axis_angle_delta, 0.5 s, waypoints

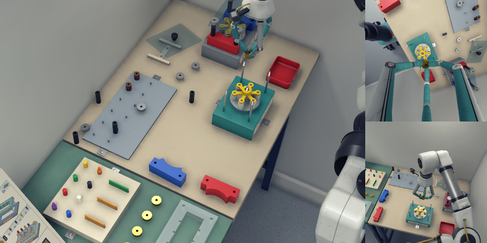R 451 -311 247, 1 0 -100, 64 -77 0, 15, tips 0 -16 197, 10 9 198, -9 8 198. Base. Camera 48 793 1439, 29 -53 -80, -85 -52 4

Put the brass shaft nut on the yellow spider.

position: -1.5 1.1 -9.5; rotation: 0.00 0.01 1.00 43.6; gripper: 0.0; thumb: 0.0 1.6 -0.5; index: -1.8 -1.3 -0.9; middle: 1.9 -1.3 -0.9
base: 0.0 0.0 0.0
